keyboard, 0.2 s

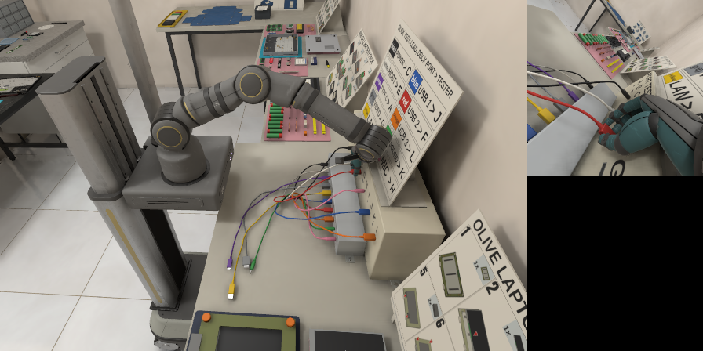R 244 639 714, 7 100 2, 9 -2 100, 13, tips 17 27 105, 22 53 106, 5 53 106. Base. Camera 776, -4 67 74, 100 5 0

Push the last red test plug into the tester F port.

> z2 thumb 0 -1 0 index 0 2 0 middle 0 2 0
